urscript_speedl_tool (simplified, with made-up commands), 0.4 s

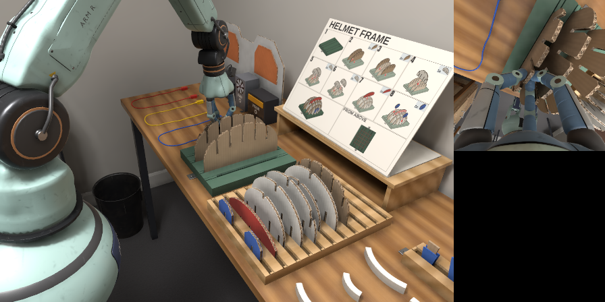R -26 493 958, 8 100 5, 49 1 -87, 3, tips 0 -12 146, 5 5 146, -7 5 145. Base. Camera 587, -1 53 85, 100 1 0

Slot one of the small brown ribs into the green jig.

speedl(in_tool([0.000, 0.000, 0.000, 0.00, 0.00, 0.00]), a=5)
rq_move(186)
set_thumb([0.000, -0.049, -0.001])
set_index([0.042, 0.023, 0.002])
set_middle([-0.039, 0.021, 0.003])
set_base([0.000, 0.000, 0.000])
